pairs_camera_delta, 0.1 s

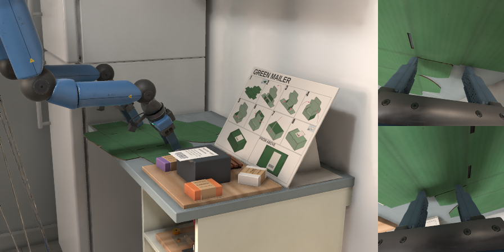R -57 57 1612, 37 73 57, -48 -37 79, 50. L -213 -18 1884, 47 80 38, -47 -14 87, 80. Base. Camera 1350, 0 -96 -27

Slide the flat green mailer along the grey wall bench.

R: position x=-35 y=+10 z=-16 rotation rx=-0.5 ry=+1.9 rz=+2.6 grip=+1 | L: position x=-25 y=+6 z=-11 rotation rx=-0.5 ry=+1.2 rz=+1.4 grip=+1 | base forward=+0 left=+0 turn_left=+0.0
